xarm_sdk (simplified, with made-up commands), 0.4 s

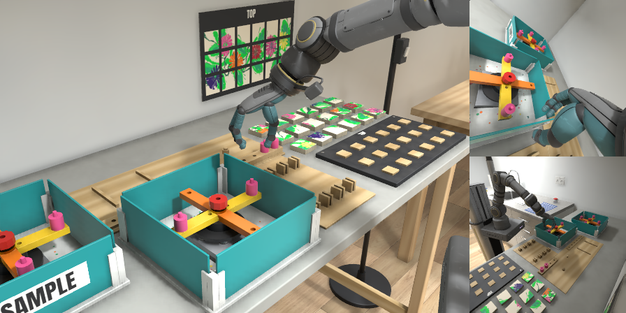R 533 -62 139, 1 -2 -100, 93 36 0, 33, tips 12 16 104, 20 62 105, 5 62 105. Base. Camera 236 645 478, 39 -81 -43, -90 -43 0
arm.set_servo_cartesian([533.3, -62.0, 139.3, -180.0, 1.2, 111.0])
arm.set_gripper_position(349)
arm.move_thumb(12.1, 16.4, 104.1)
arm.move_index(20.0, 62.1, 105.1)
arm.move_middle(5.4, 62.1, 105.1)
base.move(0.0, 0.0, 0.0)

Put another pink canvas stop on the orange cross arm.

arm.set_servo_cartesian([568.4, -176.9, 112.8, -179.8, 0.9, 102.8])
arm.set_gripper_position(355)
arm.move_thumb(12.3, 16.1, 104.1)
arm.move_index(20.0, 62.5, 105.1)
arm.move_middle(5.3, 62.6, 105.1)
base.move(0.2, -0.1, 0.0)
